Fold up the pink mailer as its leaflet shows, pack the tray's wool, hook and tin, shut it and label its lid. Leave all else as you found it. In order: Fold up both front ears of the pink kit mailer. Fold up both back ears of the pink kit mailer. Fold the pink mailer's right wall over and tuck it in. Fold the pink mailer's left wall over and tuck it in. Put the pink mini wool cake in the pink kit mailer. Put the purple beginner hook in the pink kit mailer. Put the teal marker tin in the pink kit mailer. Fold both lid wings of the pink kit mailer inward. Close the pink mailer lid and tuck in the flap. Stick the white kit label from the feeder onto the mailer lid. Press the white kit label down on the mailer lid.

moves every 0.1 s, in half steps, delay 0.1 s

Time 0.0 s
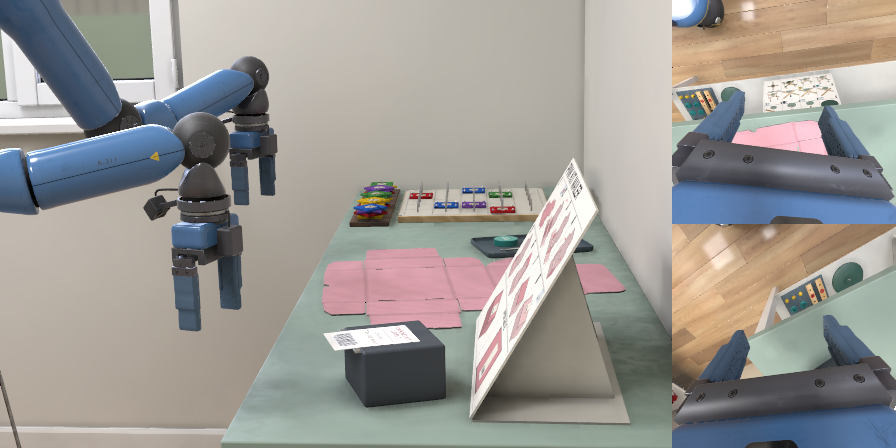C511 R460592600500600500540500592094e382539584 L460583769500600500540500592094e407539710

hold
B501502501
B503508504
B506517509
B510525514
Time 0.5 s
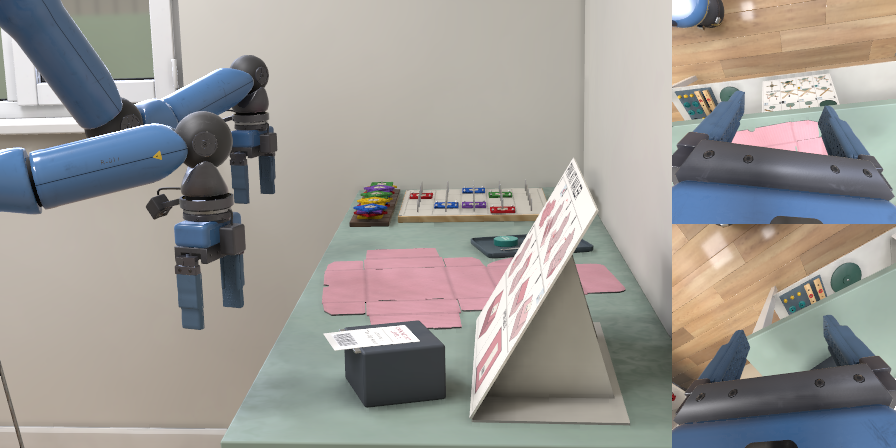C511 R462592604500600500538499592094e385539588 L460582772500600500538499592094e409539714

B513533518
B515540521
B517546524
B519551528
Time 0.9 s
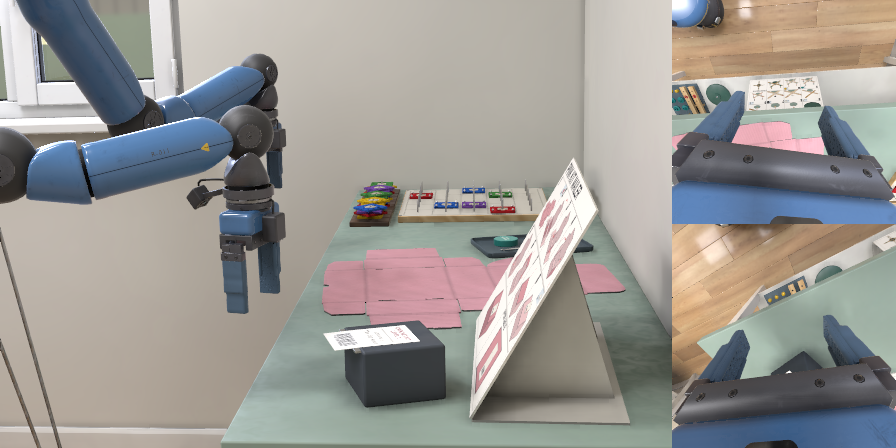C511 R477592626500600500532500595094e400539604 L464583794500600500532500595094e416539732

B520556531
B521560532
L500502503 B522563533
B523564535
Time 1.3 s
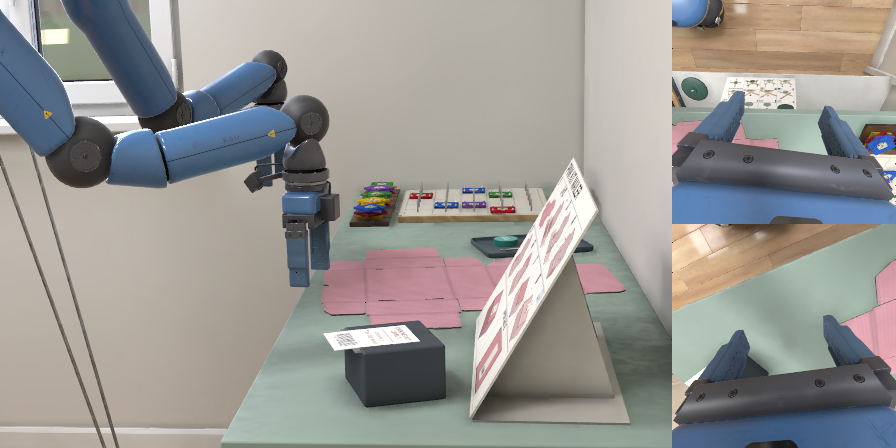C511 R495592660500600500523500597094e421538631 L465583827500600500523500597094e424539760

B523565536
B523564535
B522562533
B521559532
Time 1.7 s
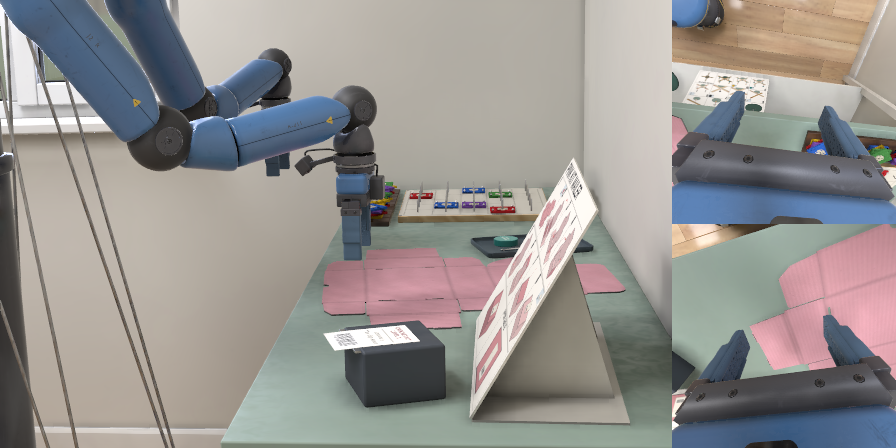C511 R512593701500600500512500599094e441538663 L464584863500600500512500599094e430539791

B520556530
B519551528
B517546525
B515539522
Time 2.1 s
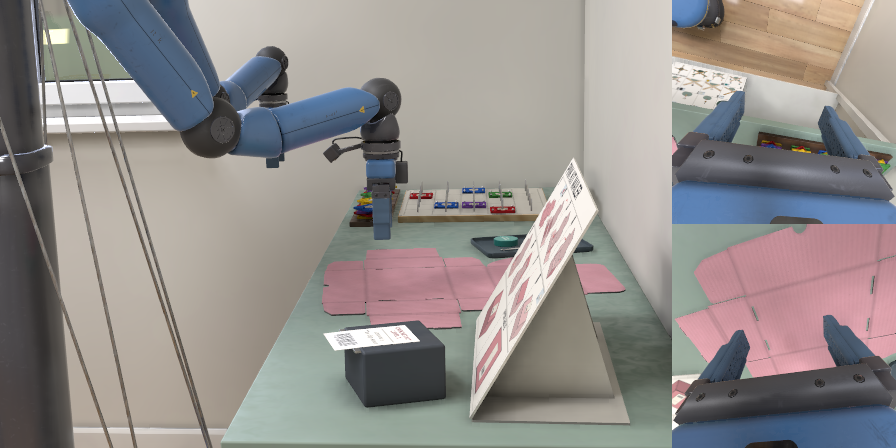C511 R521593734500600500504500600094e454538691 L460584891500600500504500600094e432539817

B512532518
B509525513
B506517509
B504509505
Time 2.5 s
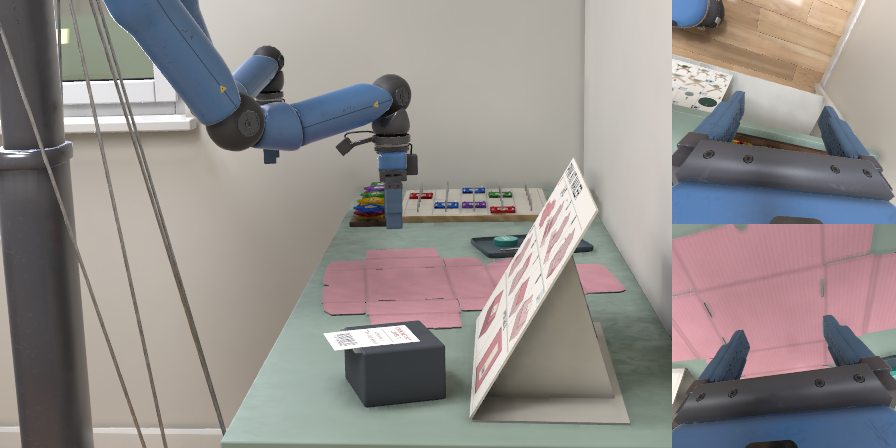C511 R525593751500600500499500600094e460538705 L457584906500600500499500600094e432539831

hold
hold
hold
hold
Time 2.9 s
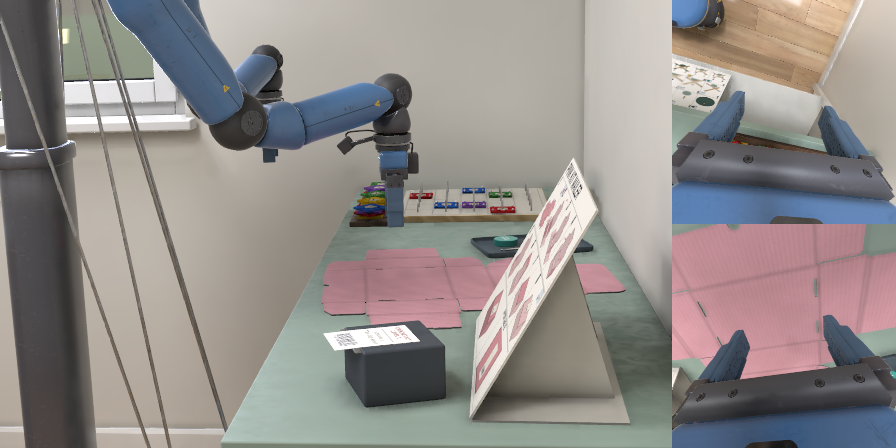C511 R525592751500600500499500600094e460538705 L457583906500600500499500600094e432539831

hold
hold
R492506480501500499495 L509506478
R482514453501500496500 L519510448501500496494
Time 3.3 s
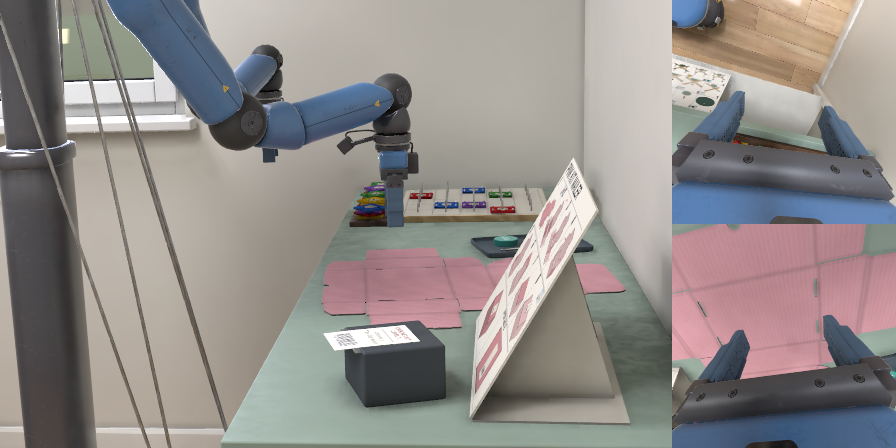C511 R525593751500600500499500600094e459540704 L457584905500600500499500600094e432540830

R473520426503500492494 L530514418504500493500
R466524408506500486500 L537516400507500493500
R463528402509502480500 L540520392504500493500
R465528406510502479494 L540522392500500494500
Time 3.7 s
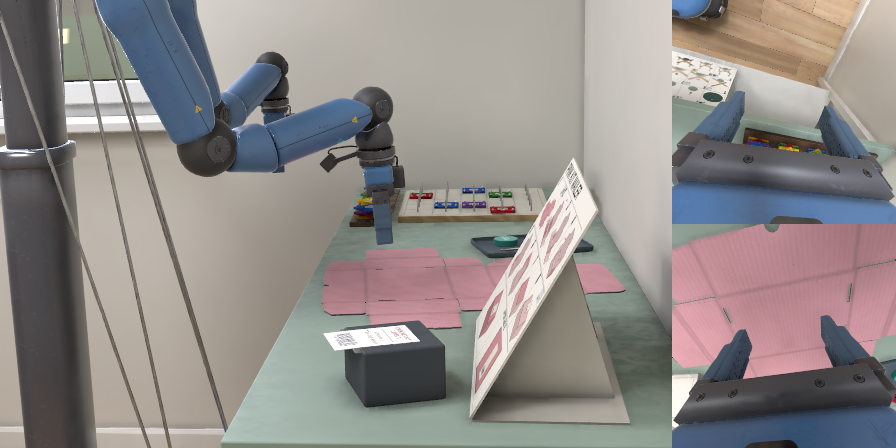C511 R518598732511599505499495600088e443550690 L465588884505600504499496600088e430549811

R463528407506500486500 L541524393496500496494
R462528403500500497494 L543524395493500496500
R462530400497500503500 L541524393492500497494
R463532402497500503494 L541524393492500497500
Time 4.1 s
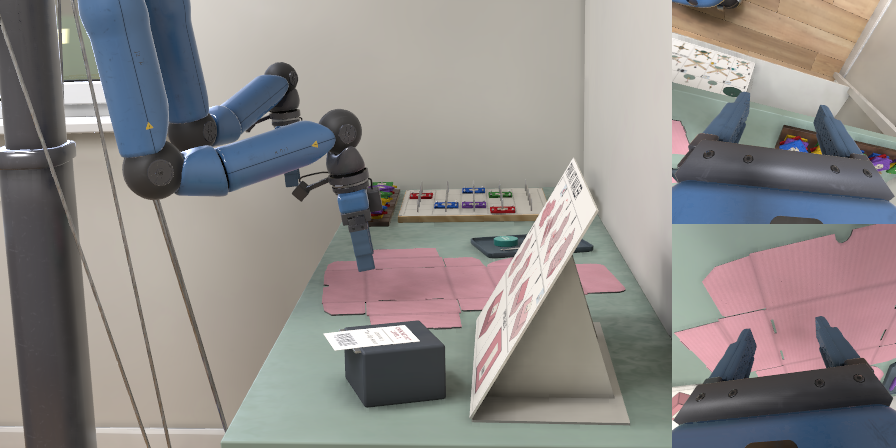C511 R510605711516599507499493600076e426554679 L474593860508600501499500600076e426553796

R467536415499502499500 L543522392493500496494
R473538432499502496494 L541522390494502497500
R484544463500500497500 L540522392494502497494
R494546491500500500494 L540524395496500496500
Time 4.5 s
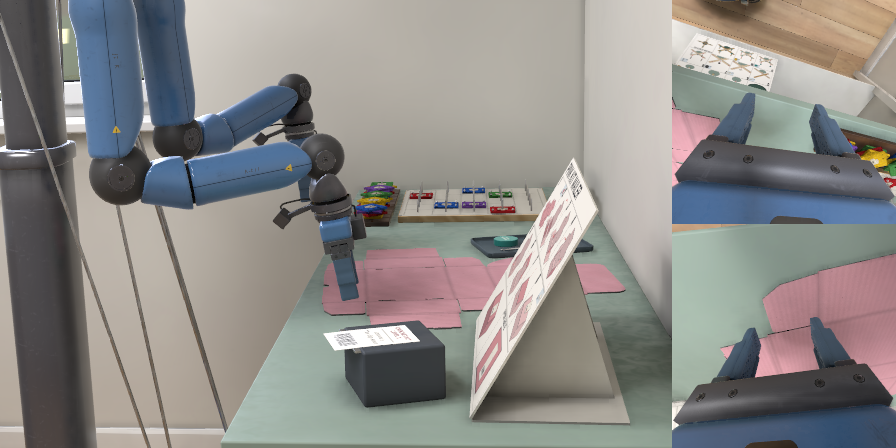C511 R504613696517598507499493600064e416554675 L483598836510599497499503600064e419554786

R500530503 L543526395497500494493
R500508503499500499494 L544524393497500494500
R500500500 L544522393497500494495
R500500500500500500494 L543522392497500494500
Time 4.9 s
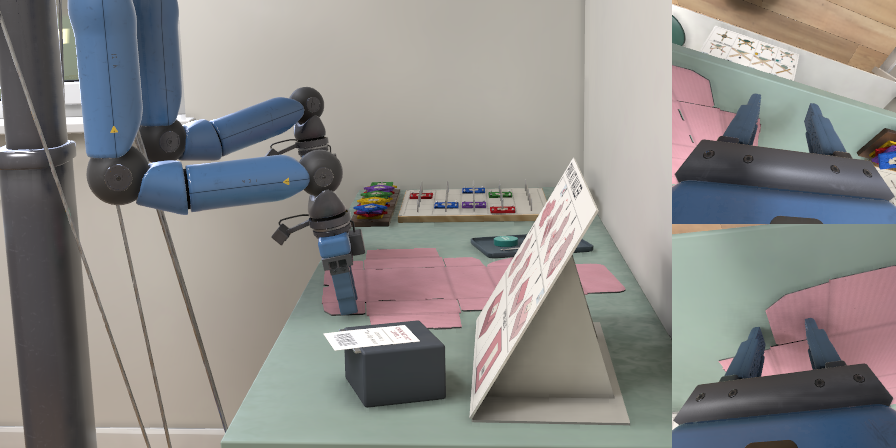C511 R504617696518598507499493600052e416554675 L493603813513599496499504600052e413554782

L541522390496500496496
L543524395496500496494
L538528407497500494496
L531532423497500494500
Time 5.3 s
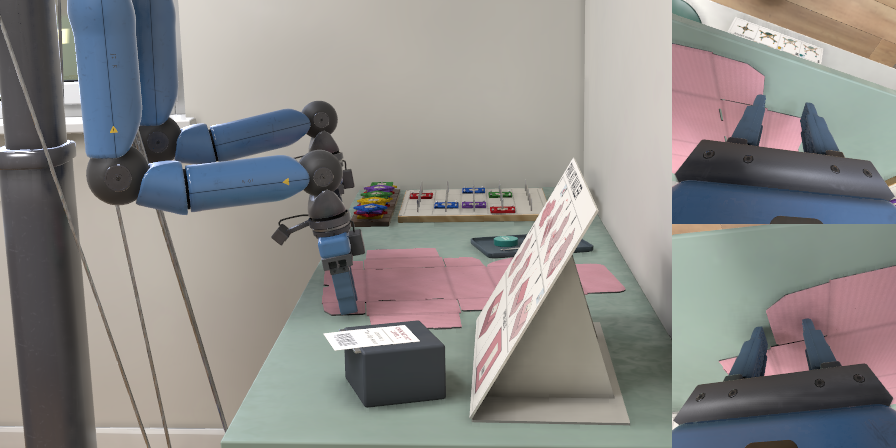C511 R504617696517598507499493600046e416554675 L501609790516599494499506600044e412554783

L519542451
L507546479
L503530494
L503510500
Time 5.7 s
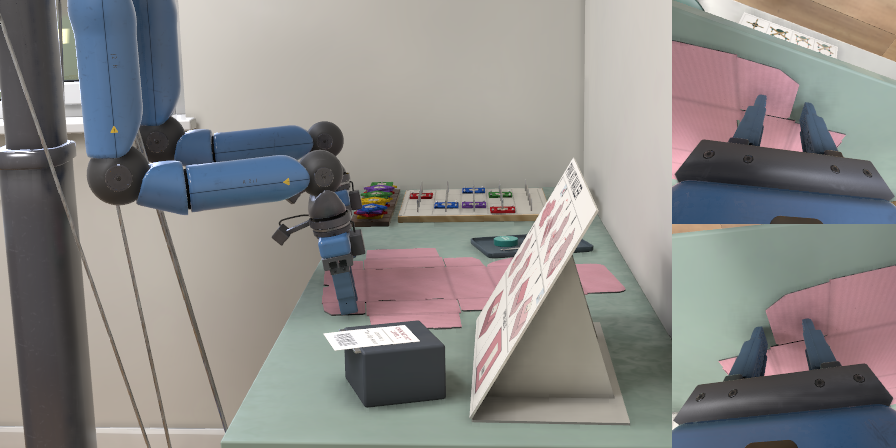C511 R504617696517598507499493600046e416554675 L503617783517598493499507600044e413554784

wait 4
R499498499
L500498500
hold
hold
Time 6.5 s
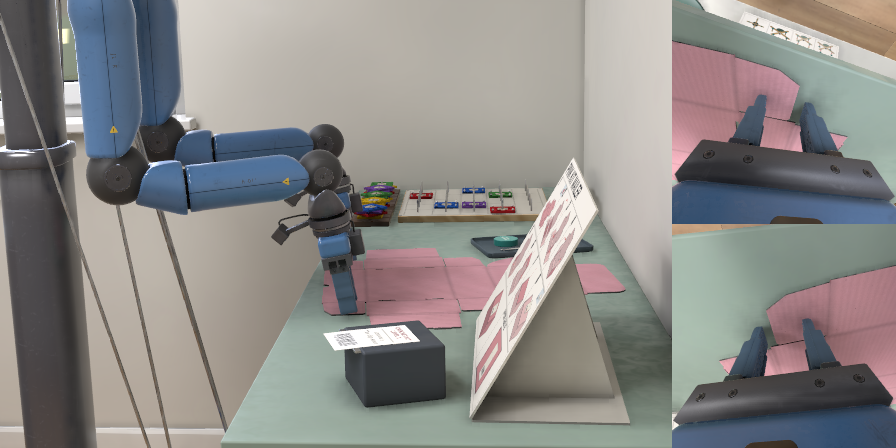C511 R504617696517598507499493600046e416554675 L504617783517598493499507600044e414554784

hold
R500508503 L499508493
R500516508 L499516487
R501512516 L499512482
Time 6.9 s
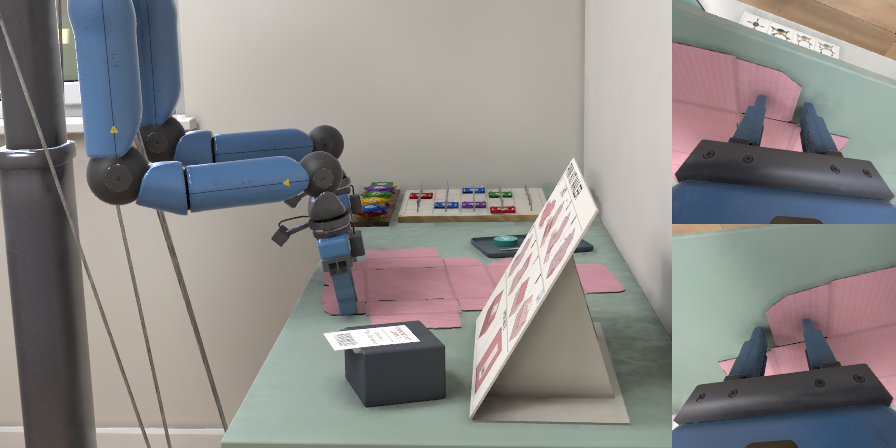C511 R504619697517598507500493600046e416554675 L503619782518598494499507600044e414554784

R501504521500500500497 L499506479
R501504518 L500506483
R501504513 L502504487
R503500511504500499497 L500500489
